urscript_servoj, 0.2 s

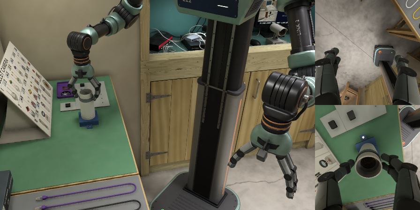R joints -14 38 108 37 -90 -112, 352 -396 968, 0 0 -100, -54 84 0, 61, tips 0 -40 145, 12 39 147, -12 39 146. L joints 18 27 96 29 -114 93, 489 382 1089, 0 0 -100, 0 -100 0, 126, tips 0 75 145, 12 -74 147, -12 -74 147. Torso joints 931. Base. Camera 1087 489 1627, -69 -49 -53, -59 81 3
servoj([-0.2483, 0.6678, 1.8769, 0.6415, -1.5651, -1.9519]) # right
rq_move(131) # right
set_thumb([0.000, -0.040, 0.145]) # right
set_index([0.012, 0.039, 0.147]) # right
set_middle([-0.012, 0.039, 0.146]) # right
servoj([0.3216, 0.4766, 1.6827, 0.4977, -1.9914, 1.6268]) # left
rq_move(0) # left
set_thumb([0.000, 0.075, 0.145]) # left
set_index([0.012, -0.074, 0.147]) # left
set_middle([-0.012, -0.074, 0.147]) # left
set_torso([0.931])
set_base([0.000, 0.000, 0.0000])

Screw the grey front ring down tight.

servoj([-0.2465, 0.6646, 1.8776, 0.6389, -1.5678, -2.4743]) # right
set_thumb([0.000, -0.039, 0.145]) # right
set_base([0.000, 0.000, -0.0003])
